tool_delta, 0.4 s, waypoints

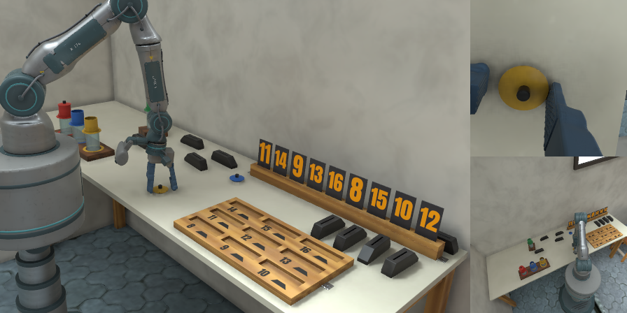R -264 726 1489, -12 99 -4, -93 -13 -35, 68. Base. Camera 740, 1 37 93, 100 -3 0

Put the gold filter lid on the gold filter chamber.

R499500501499500499484 B500500500
